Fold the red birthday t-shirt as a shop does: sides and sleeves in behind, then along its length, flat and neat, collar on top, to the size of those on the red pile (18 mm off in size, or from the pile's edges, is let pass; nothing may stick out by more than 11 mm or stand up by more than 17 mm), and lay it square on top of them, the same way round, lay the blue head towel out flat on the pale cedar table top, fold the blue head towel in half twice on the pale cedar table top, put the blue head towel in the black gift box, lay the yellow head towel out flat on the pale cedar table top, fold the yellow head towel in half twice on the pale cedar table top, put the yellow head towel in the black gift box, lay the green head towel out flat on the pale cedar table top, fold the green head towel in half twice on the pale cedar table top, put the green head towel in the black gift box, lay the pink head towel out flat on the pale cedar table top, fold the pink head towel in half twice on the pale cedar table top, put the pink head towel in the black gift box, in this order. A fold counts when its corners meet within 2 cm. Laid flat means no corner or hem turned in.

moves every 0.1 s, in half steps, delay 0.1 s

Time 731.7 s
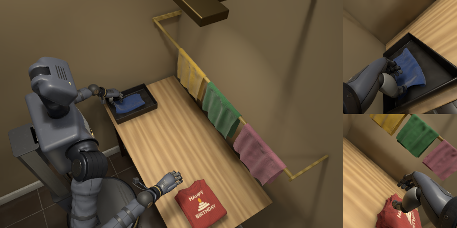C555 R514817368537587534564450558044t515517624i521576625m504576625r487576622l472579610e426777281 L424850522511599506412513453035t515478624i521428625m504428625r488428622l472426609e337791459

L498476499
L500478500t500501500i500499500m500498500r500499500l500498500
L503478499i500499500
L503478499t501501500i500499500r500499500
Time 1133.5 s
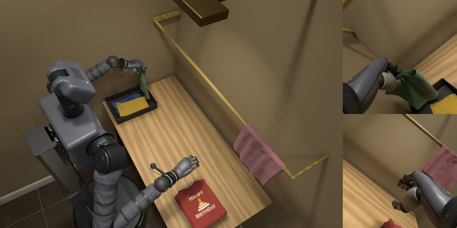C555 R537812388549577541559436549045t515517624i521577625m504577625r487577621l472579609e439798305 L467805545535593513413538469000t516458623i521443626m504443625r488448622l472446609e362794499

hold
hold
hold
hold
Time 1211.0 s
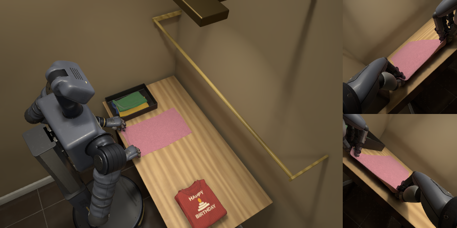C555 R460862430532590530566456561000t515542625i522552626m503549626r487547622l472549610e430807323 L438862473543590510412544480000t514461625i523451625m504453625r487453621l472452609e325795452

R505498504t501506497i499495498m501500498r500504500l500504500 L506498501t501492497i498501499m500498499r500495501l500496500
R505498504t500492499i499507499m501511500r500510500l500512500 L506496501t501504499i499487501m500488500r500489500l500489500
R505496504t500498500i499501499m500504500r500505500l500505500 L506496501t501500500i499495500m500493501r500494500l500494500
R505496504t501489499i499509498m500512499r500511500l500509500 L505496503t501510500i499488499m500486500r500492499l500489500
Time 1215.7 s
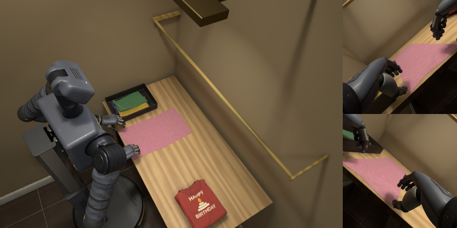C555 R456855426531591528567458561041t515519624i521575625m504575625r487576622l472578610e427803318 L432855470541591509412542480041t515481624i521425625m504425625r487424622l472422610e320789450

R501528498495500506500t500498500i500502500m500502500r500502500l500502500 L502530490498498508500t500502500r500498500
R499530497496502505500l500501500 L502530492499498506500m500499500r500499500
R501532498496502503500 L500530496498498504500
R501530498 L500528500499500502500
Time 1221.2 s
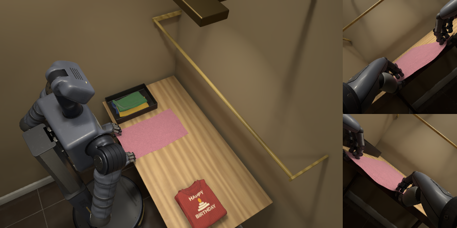C555 R452866424547577543558437552001t516543621i521557625m504560624r487557622l472558609e432807322 L429867466560579515423561481009t515464624i521441625m504439625r487442622l472440609e325793436

R496494498t500502500i500496499m500499500l500499500 L498494499
R498494499t500503499i500495499m500499500l500499500 L499494497t501491497i500506498
R498494499t500505498i500493498m500498499l500498500 L497496496
Rt500507498r500499500 Ll500501500
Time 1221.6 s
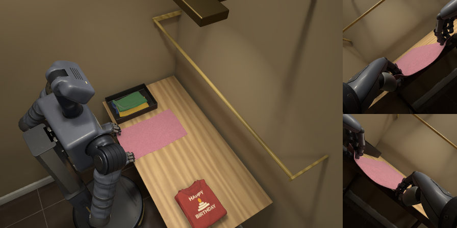C555 R451865424547577543558437552000t516543622i521556625m504559624r488555622l472557609e432806321 L429865465559579515423561481000t516455621i521443624m504443623r487444621l472442609e324792436

Rt501508497i500492497m500497499 L500498500m500501500r500501500
Rt501509497
Lt501493497
Ri499491497r500499500 Ll500501500
Rl500499500
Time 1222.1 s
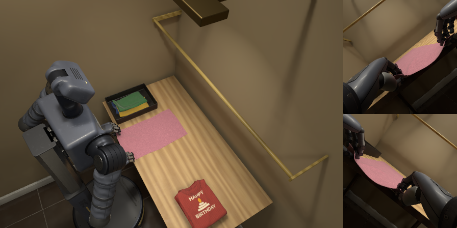C555 R451865424547577543558437552000t516543622i521556625m504558624r488553622l472555609e432806321 L429865465560579515423561481000t515455621i521443624m504443623r487445621l472444609e323792436

Rm500497500
Lr500501500
Rt501510496
Ri499490497r500499500l500499500
R499498502 Li500507498m500501500
R503492504497500501500m500497499 L504494502
R509486504496500505500t501511496r500499500 L509486504498500504500
R515476507495500506500 L516476508498500508500i499507498
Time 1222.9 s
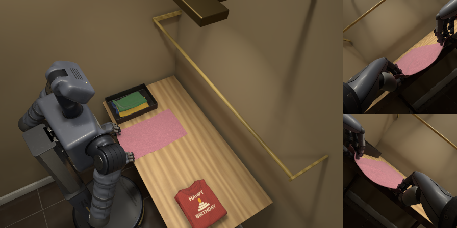C555 R452864424546579541558438553000t516543622i520556626m504556625r488552622l472554609e431806320 L429864466559580514423561481000t515455621i522444625m504444624r487446621l472444609e323792436

R519470511491500509500t501512496i500490496l500499500 L522470510498502510500
R525464514490502511500 L526462514497502512500t501492497
R528458515490502513500 L532458517498500514500i499507497m500501500l500501500
R532456517490500511500m501496498r500499500 L534456518498500514500r500501500
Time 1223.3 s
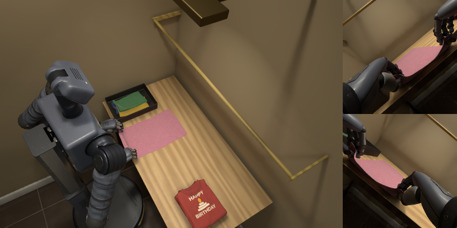C555 R457856427540585535563447556000t516543623i521556626m504557625r488551622l472553609e428804319 L435856468551585513417553480000t515455621i521444625m504444624r487446621l472444609e322791442

R534456518491500509500i499489496 L534456518497500512500
R534456518491500509500 L534456518498500510500
R534456518492498507500 L535456519498502510500
R535458521492498507500e520514518 L535458519498502510500
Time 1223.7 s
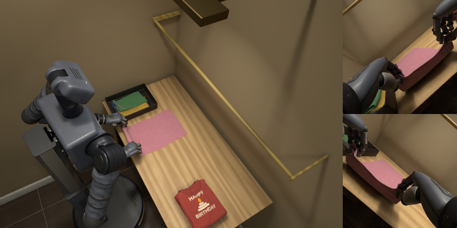C555 R464847430533589530566455560000t516543623i521556626m504556625r488550622l472553609e426804321 L442847472544589510413545479000t515454621i521444625m504444624r487447621l472445609e324793452

R536458521492500507500e541522521 L535460519498500510500
R536460521494500508500e541522526 L537460520498500510500
R537462520494498508500 L537460520497502512500
R539464520492498507500 L536462521497502512500
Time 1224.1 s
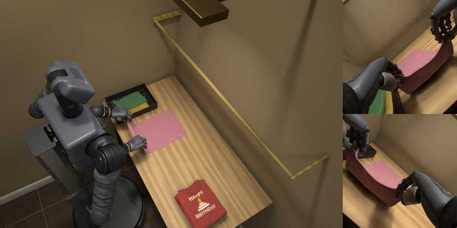C555 R471839434528593526568462562000t516543623i521556626m504556625r488550622l472553609e434809326 L449839476537593508410538479000t515454621i521444625m504444624r487447621l472445609e330796464

R538464522492500507500e549524541 L538466522498502510500
R540466523493500510500e566524544 L540468523498500510500
R542468524493500510500e559518548 L543466522495500511500
R544468523493500510500e558514551 L544466523495500511500
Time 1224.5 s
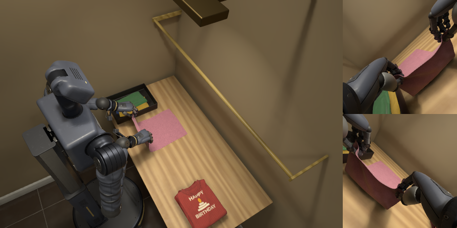C555 R479832439522596520570470565000t516543623i521556626m504556625r488550622l472553609e445813335 L457832481529595506407530479000t515454621i521443625m504444624r487447621l472445609e341799475

R544468525492500512500e573510552 L544468525495500511500
R545470526492498512500e572508553 L545470526494500513500
R547474526493500510500e571502551 L547474526494502513500
R547480526493500510500e570496548 L547480526495502511500
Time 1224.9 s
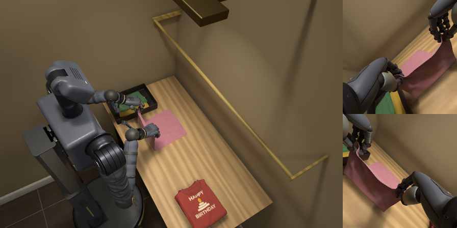C555 R487826444514598516572479566000t516543623i521556626m504556625r488550622l472553609e456815344 L465826486522598502405522478000t515454621i521443625m504444624r487447621l472445609e352801483

R547488526492500512500e559492545 L546488524495500511500
R545496526494500513500e546492543 L546496524496498514500
R545504526493502515500e551490537 L545504526493498515500
R548512525493502515500e558484532 L546514528493500515500
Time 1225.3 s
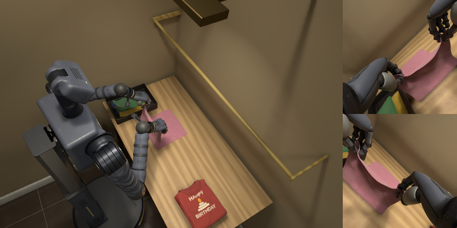C555 R497824449506599511573488567000t516543623i521556626m504556625r488550622l472553609e469814354 L475824491512599499403512477000t515454621i521443625m504444624r487447621l472445609e367802489

R550518525491502514500e549484532 L548518529493500515500
R547524526491502514500e535486534 L547522526493498515500
R545526527493500515500e539482529 L545526526494498513500
R544528525494500513500e548478525 L544528525494498513500
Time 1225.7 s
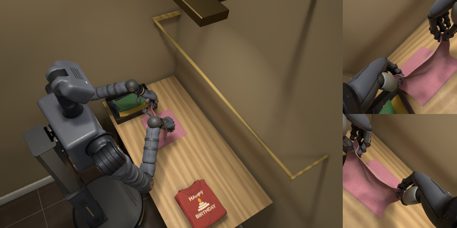C555 R508830456493600504575502566000t516543623i521556626m504556625r488550622l472553609e481809363 L486830498500600493403498476000t515454621i521443625m504444624r487447621l472445609e385801493

R546528524494502513500e541478526 L544528525493498515500
R544530523491502514500e530480534 L544530525493498515500
R540530523491502515500e535476534 L542530524493498515500
R538532522491502515500e541472530 L538532522494500517500
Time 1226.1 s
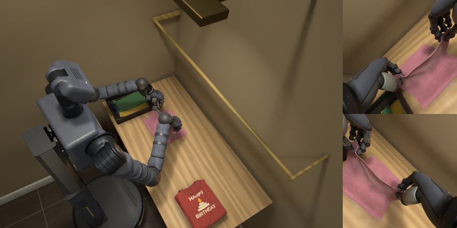C555 R516835460485599498575513565000t516544623i521556626m504556625r488550622l472553609e488806367 L494835502491599488404488475000t515454621i521443625m504444624r487447621l472445609e395799494

R541534521491502515500e544466529 L539534520494500517500
R539536520491502515500e538466533 L539536520492498516500
R538536518491502514500e526470539 L537538520493498515500
R532534517494502513500 L532534517496498514500
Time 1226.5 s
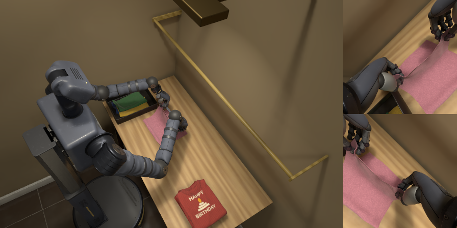C555 R524843464473596491573527563000t516544623i521556626m504556625r488550622l472553609e496799375 L501843507478596482407474476000t515454621i521443625m504444624r487447621l472445609e410794493

R525530514495502511500 L524530515497498512500
R517522510494500508500 L517522510498498508500
R513514506496500505500 L512514508497500505500
L505506503
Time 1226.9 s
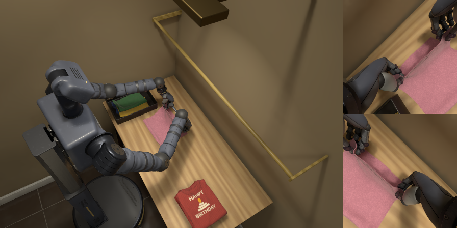C555 R528849467465593487571535561000t516544623i521556626m504556625r488550622l472553609e498795383 L506849509471593479409466476000t515454621i521443625m504444624r487447621l472445609e422789492

R500502500 L502502501
hold
hold
hold
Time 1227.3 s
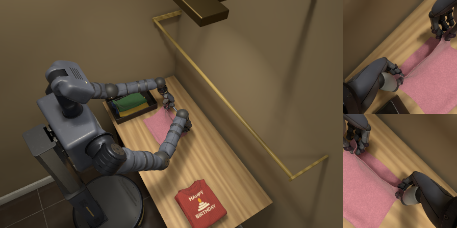C555 R529849467465593487571535561000t516544623i521556626m504556625r488550622l472553609e498794384 L507849510470593478409465476000t515454621i521443625m504444624r487447621l472445609e424787491

hold
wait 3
R502502501 L500502500
R505504503 L499504502
R506506505499500502500 L501506503501498503500
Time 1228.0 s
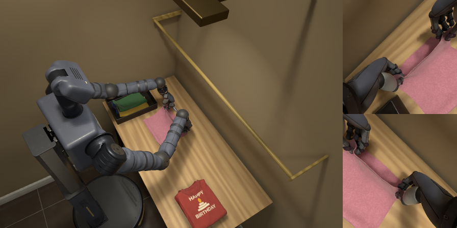C555 R529850468465593487571535561000t516544623i521556626m504556625r488550622l472553609e498794384 L506850510470593478409465476000t515454621i521443625m504444624r487447621l472445609e424787491

R506510505 L503508504
R508512506499502502500 L503512504
R510514507499502502500 L503514504499500502500
R510516507 L503516504498500504500
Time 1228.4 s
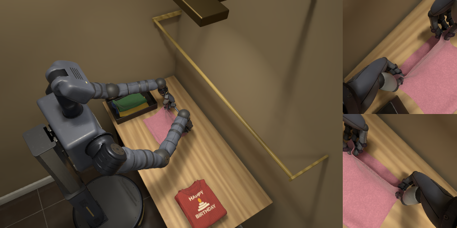C555 R531852469464592486571537560000t516544623i521556626m504556625r488550622l472553609e498793386 L507852510469593478410464475000t515454621i521443625m504444624r487447621l472445609e425787491

R509518504499500502500 L503516504500498504500
R507516503499502502500 L501516503
R505516504501502498500 L502516501501498498500
R504518502502502496500 L500518500502498496500
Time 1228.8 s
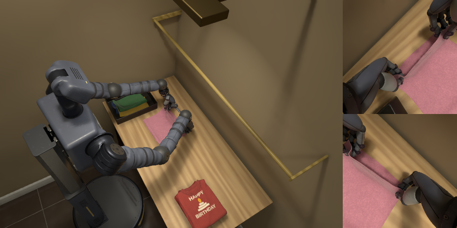C555 R532856470463592486571538559000t516544623i521556626m504556625r488550622l472553609e498791390 L508856511468592478411462474000t515454621i521443625m504444624r487447621l472445609e429784489

R502518501502502496500 L500518500502498496500
R502516501504502497500 L500518500502498496500
R502514501504502497500 L500514500502498496500
R502510501502502496500 L500510500502498496500
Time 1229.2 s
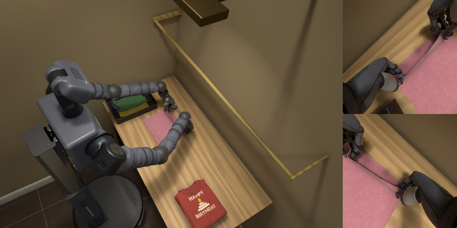C555 R533859470464593488573535559000t516544623i521556626m504556625r488550622l472553609e497792390 L508859511470593478411465473000t515454621i521443625m504444624r487447621l472445609e429785488

R500506500 L500506500
R500504500 L500504500
L500502500
hold
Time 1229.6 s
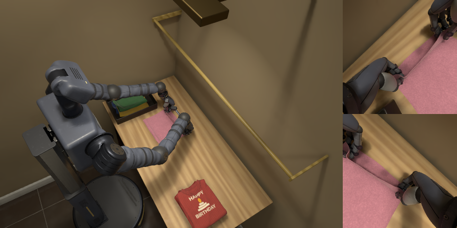C555 R533861470466593489574534558000t516544623i521556626m504556625r488550622l472553609e497792390 L508860511471593478410466472000t515454621i521443625m504444624r487447621l472445609e428786488

hold
R500498500501500498500 L500500500501500498500
Lt502494498
R500500500504502497500t500507497i500492497m500498499r499502500l500501500 L500498500500500496500t502495499i500507498
R500500500504502495500t499497500i500498499m500501500r499507500l500506500 L502498501501500494500t501496499i500506498
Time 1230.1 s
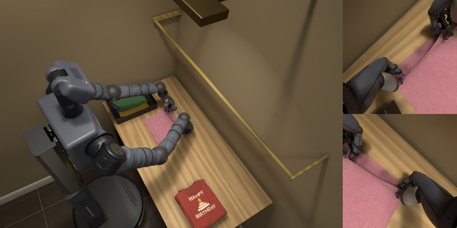C555 R533860471466594490574533559000t516544623i521556626m504556625r488550622l472553609e497793390 L508860511472594479410467472000t515454621i521443625m504444624r487447621l472445609e427787488

R502500501504500495500t499491502i500503500m500503501r500508500l501507500 L502500501502498492500t501500500i500504499m501500500r500498500l500498500
R504498502505500494500t499490502i500504500m500504501r500508500l501507500 L504498502503498493500t500508502i500499500m500497501r500494500l500494500
R505498503505502494500t500490502i500507500m500505501r500507500l500507500 L504498502503500493500t500514503i500495500m500494501r500491500l500494500
R505500504503502493500t500495501i500504500r500504500 L505498503502500492500m500495501l500493500
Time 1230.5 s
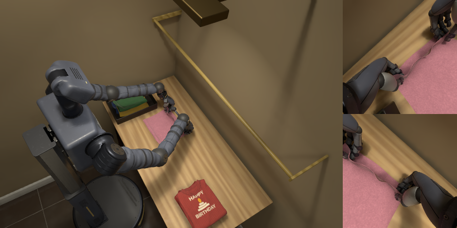C555 R534860471470595493576528559009t515535624i521559626m504560625r487559622l473560609e496794387 L509860512478595480409472471001t515458622i521443625m504442625r487443621l472441609e424789488

R506498505506502492500t500495500i500505500m500504500r500505500l500506500 L507498503502498492500t500511501i500493500m500494500r500493500l500492500
R506498505506500492500t500498500i500502500r500503500l500503500 L507498503502498490500t500505500i500496500m500497500l500495500
R507498503506502492500t500495500i500505500m500505500r500505500l500505500 L509498504503498488500t500506500i500495500m500495500r500494500l500494500
R508498506507502490500t500498500i500502500m500502500r500502500l500502500 L510498502504498486500
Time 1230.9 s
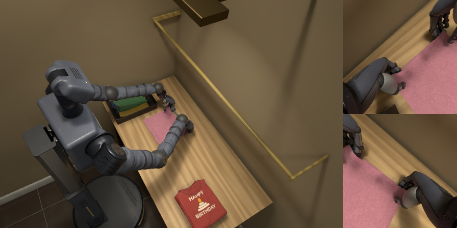C555 R536860472476597497578521559019t515530625i521564626m504564626r487565622l472567609e496795386 L511860512484597482407479469020t515470624i521436625m504436625r487435621l472433609e422791488

R511498505508502488500t500494500i500505500m500505500r500505500l500506500 L511498505506498487500t500506500i500495500m500495500r500495500l500494500
R513498506509502486500t500497500i500502500m500502500r500502500l500502500 L513500506506500487500t500504500l500496500
R513502506510502487500t500495500i500505500m500505500r500505500l500505500 L512502508505498485500t500504500i500496500m500496500r500497500l500496500
R513504506511502485500t500498500i500502500m500502500r500502500l500502500 L510504507506498483500t500503500i500497500m500497500r500497500l500497500
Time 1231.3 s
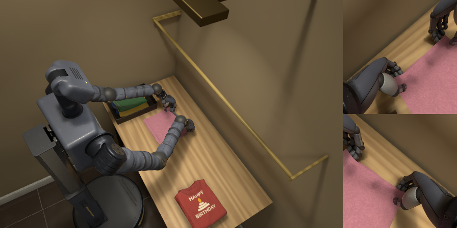C555 R538860474483599503580512559028t515525625i521568626m504568626r487569622l472571609e495796385 L513860513493599485406488468030t515476624i521431625m504431625r487430621l472428609e421792488

R511508505512502484500t500497500i500503500m500503500r500503500l500503500 L510508507507498481500
R509510504511502485500 L511510505507498481500
R507508503507502490500 L507508503503498488500
R505500503 L505502503
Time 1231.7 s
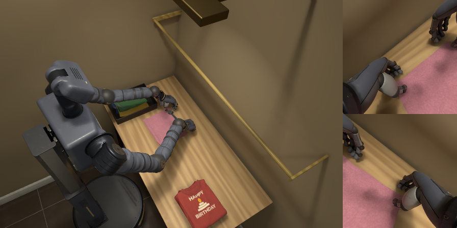C555 R541862475495599512581497558035t515522625i521572626m504572626r487572622l472574609e493799382 L516861515507599490406503466035t515478624i521428625m504428625r487427621l472425609e418795486

R502490501 L504490502
R502480501499500502500 L500480500
R500474500 L498474499501500503500
R500474500498500504500 L498476499500500504500
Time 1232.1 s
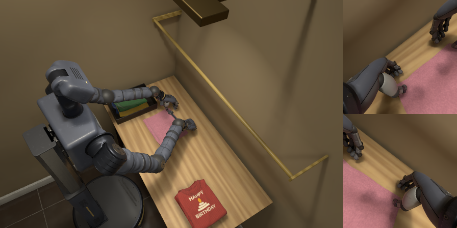C555 R542860476496599512581497558035t515522625i521572626m504572626r487573622l472574609e493799382 L517860515508599490406504466035t515478624i521428625m504428625r487427621l472425609e417795487

R498478499496500503500 L501478498498500504500
R498480499496498503500 L499480497498500504500
R495482497498498504500 L495482497498500504500
R491482496498500504500 L491482496498502504500
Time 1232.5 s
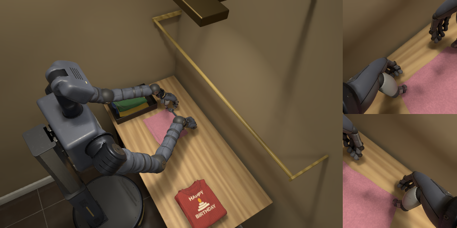C555 R541854475493599510581500559035t515522625i521572626m504572626r487573622l472574609e495798381 L517854515505599489406501466035t515478624i521428625m504428625r487427621l472425609e416795488

R487484494e507500490 L487484494498502504500
R485484493498500504500 L485484493498500504500
R485484491 L482486492498500504500
R483486490496498503500 L483486490498500504500
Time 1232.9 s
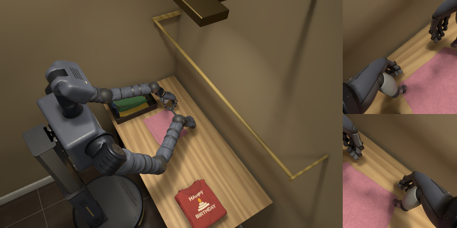C555 R539851474491599509581502558035t515522625i521572626m504572626r487573622l472574609e495798379 L514851514502599488406498467035t515478624i521428625m504428625r487427621l472425609e414795489

R483488490496498503500 L484488492498500504500
R484490492 L486490491
R487494494499500502500 L488492492499502502500
R493496497499500502500 L491496496
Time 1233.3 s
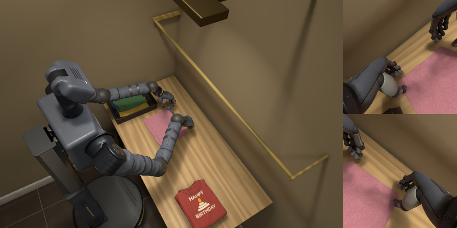C555 R535848472490599507581504559035t515522625i521572626m504572626r487573622l472574609e495799377 L511849512500599487406496467035t515478624i521428625m504428625r487427621l472425609e411797489

R496498498 L496498498499500502500
L498500499
hold
hold
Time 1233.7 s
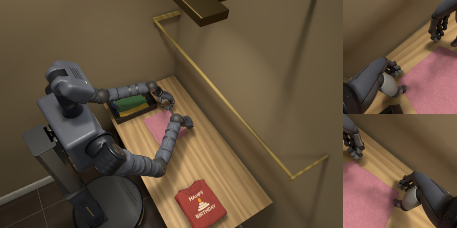C555 R534848472489599507581505559035t515522625i521572626m504572626r487573622l472574609e495799377 L509848511499599487406495467035t515478624i521428625m504428625r487427621l472425609e410797490

R498500499500498500500 L497500492500498500500
R498500499500494500500 L495500482l500501500
R497500496500488500500 L492500470500496500500
R498500495500484500500 L492500461500492500500t500499500i500499500r500501500
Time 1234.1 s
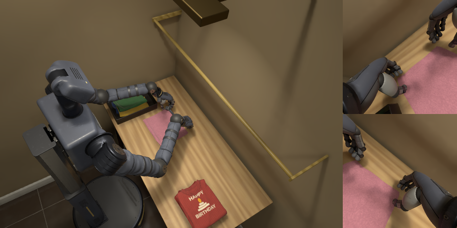C555 R534848471489599507579505561035t515522625i521572626m504572626r487573622l472574609e495799376 L509848509499599487406495466035t515478624i521428625m504428625r487427621l472425609e409798489

R497500492499480502500 L490500451500490500500i500501500m500501500
R497502492499476502500t500501500i500499500m500499500r500499500l500499500 L487500443499490502500t501500500i500499500m500499500e481520480
R496504494500476500500 L487500439499490502500t501495500i500502500m500501500
R496506494500476500500 L488502441500490500500t500499500r500501500l500501500
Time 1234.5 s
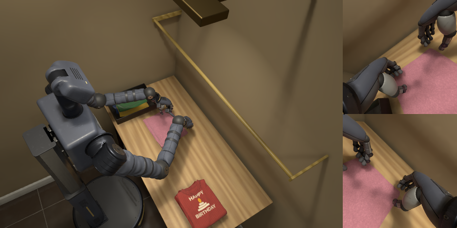C555 R533849470487599504568506573035t515522625i521572626m504572626r487572622l472574609e498798374 L506848498500599486409494459035t515478624i521428625m504428625r487428621l472426609e405802485

R496506494500476500500 L488502441500490500500t500496499e485512484
R496506494499476502500i500499500 L488502441499490502500t500501500m500501500e488506492
R496506494499476502500 L489504442499490502500e492508489
R498506495500474500500t500501500m500499500r500499500l500499500 L492504441499490502500i500499500m500499500r500501500l500501500e495506491
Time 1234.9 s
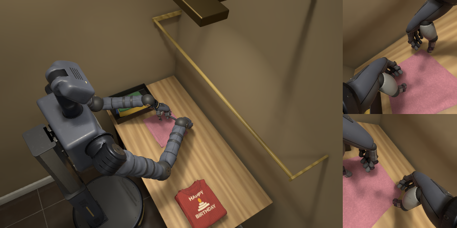C555 R532850468486599501552507585033t515523625i521571626m504571626r487572622l472574609e501796371 L504849484501599486413494451031t515475624i521430625m504429625r487429621l472427609e401806480

R498508495500474500500 L491504443499490502500t500497500i500501500m500501500e497506488
R497508496500476500500 L490504445500490500500t499500500
R497510496499476502500 L489504442500490500500t500496499i500502500
R499508497499476502500 L491504443499490502500t500502500
